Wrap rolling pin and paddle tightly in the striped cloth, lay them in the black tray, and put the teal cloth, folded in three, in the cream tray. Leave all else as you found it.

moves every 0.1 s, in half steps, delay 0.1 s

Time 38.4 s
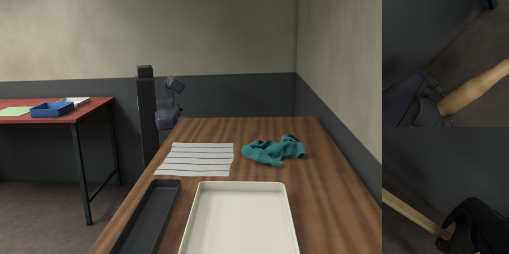C516 R598739811500600500600500491010t515530624i515564625m507545563r490543556l478541551e535715750 L575796810500600500404500529016t515475624i515433625m507455563r490458556l478458551e502728878

R499458502e502460501 L500458500e501460498
R499460502e500460500 L498458499e501460498
R498460499e500460500 L498458499e500460500
R498462499e500462500 L500460500e501460498
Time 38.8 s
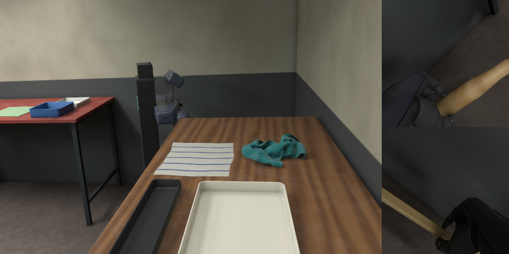C516 R598730812500600500600500491010t515530624i515564625m507545563r490543556l478541551e535705750 L575787810500600500404500529016t515475624i515433625m507455563r490458556l478458551e502719878

R499460502e500460500 L500458500e503460499
R500460500e500460500 L500460500e503460499
R498458499e500460500 L500458500e500460500
R498458499e499460502 L498458499e500460500
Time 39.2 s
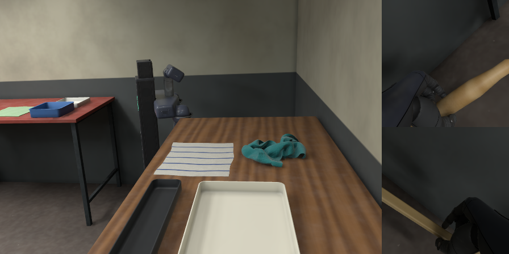C516 R599721811500600500600500491010t515530624i515564625m507545563r490543556l478541551e535697750 L575778810500600500404500529016t515475624i515433625m507455563r490458556l478458551e502710878

R499460502e499460502 L498460499t501476493r500499500e500460500
R499462502e499460502 L499460502e500460500
R499458502e502458501 L499456502e502458501
R498456499e500458500 L500456500e502458501
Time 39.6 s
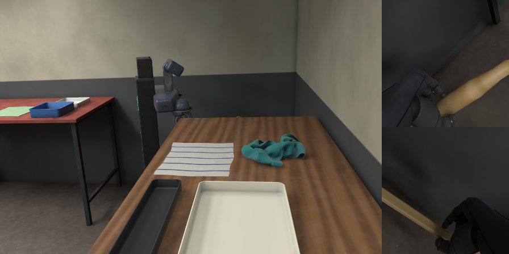C516 R598711811500600500600500491010t515530624i515564625m507545563r490543556l478541551e535685750 L575768810500600500404500529016t514475624i515433625m507455563r490457556l478458551e502699878

R498458499e500460500 L500460500e501460498
R500456500e502460501 L500458500e500460500
R499456502t502521493i503482494e502460501 L498456499e502460501
R497460501e500460500 L500458500e502460501
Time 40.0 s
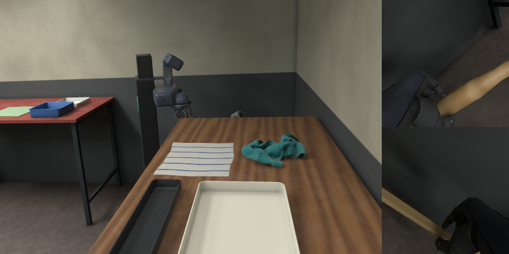C516 R599703811500600500600500491010t515530624i515564625m507545563r490543556l478541551e535679750 L575760810500600500404500529016t514475624i515433625m507455563r490457556l478458551e502692878

R497462501e500462500 L499460502e500460500
R500460500e499462502 L499460502e500460500
R500458500e502460501 L498458499e500460500
R497458501e502460501 L498458499e501460498
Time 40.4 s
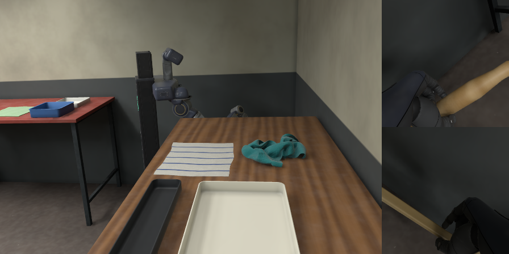C516 R599693811500600500600500491010t515530624i515564625m507545563r490543556l478541551e535668750 L575750810500600500404500529016t514475624i515433625m507455563r490457556l478458551e502681878

R497460501e500460500 L500460500e501460498
R499460502e500460500 L500460500e503460499
R500462500e500462500 L499460502e502460501
R498460499e500460500 L499458502e500460500
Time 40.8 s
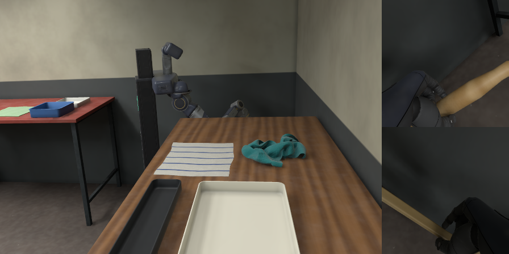C516 R598685811500600500600500491010t515530624i515564625m507545563r490543556l478541551e535661750 L575743809500600500404500529016t514475624i515433625m507455563r490457556l478458551e502674878

R498458499e500460500 L498458499e501458498
R497456501e502458501 L498456499e503458499
R499458502e502460501 L499458502e502460501
R499458502e502460501 L499460502e500460500
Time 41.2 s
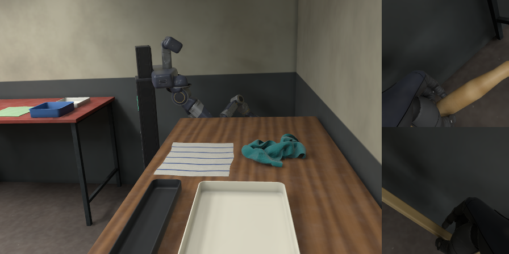C516 R598676811500600500600500491010t515530624i515564625m507545563r490543556l478541551e535652749 L575733809500600500404500529016t514475624i515433625m507455563r490457556l478458551e502665878

R497460501e500460500 L498460499e501460498
R497460501e500460500 L498458499e501460498
R498460499e499460502 L500458500e503460499
R500458500e502460501 L499458502e502460501
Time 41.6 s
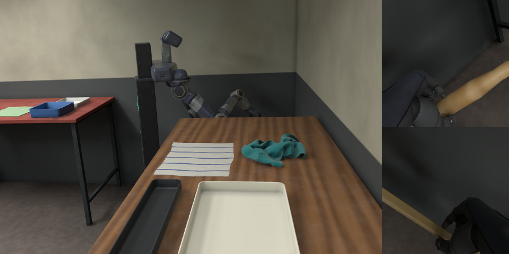C516 R598668811500600500600500491010t515530624i515564625m507545563r490543556l478541551e535643749 L575725809500600500404500529016t514475624i515433625m507455563r490457556l478458551e502657878

R499458502e502460501 L499460502e502460501
R497464501e499462502 L497464501e501460498
R497470501e496464499 L498470499e502460497
R498476499e497472501 L498476499e502468497
